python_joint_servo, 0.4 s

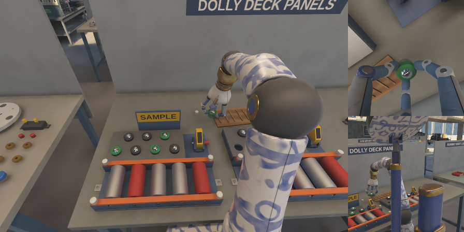R joints 12 19 5 90 4 64 -38, 553 -52 934, 14 8 -99, 87 47 16, 34, tips 0 -24 146, 22 13 146, -22 12 147. Torso joints 388. Base. Camera 23 147 1418, 73 -3 -69, -5 -100 0
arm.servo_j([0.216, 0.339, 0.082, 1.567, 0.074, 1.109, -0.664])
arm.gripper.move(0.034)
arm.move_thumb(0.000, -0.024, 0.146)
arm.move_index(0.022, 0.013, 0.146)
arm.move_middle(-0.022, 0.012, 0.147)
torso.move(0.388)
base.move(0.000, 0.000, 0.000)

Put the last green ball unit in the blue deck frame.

arm.servo_j([0.414, 0.099, 0.063, 1.869, 0.158, 1.121, -1.195])
arm.gripper.move(0.019)
arm.move_thumb(0.000, -0.006, 0.139)
arm.move_index(0.000, 0.001, 0.135)
arm.move_middle(0.000, 0.000, 0.135)
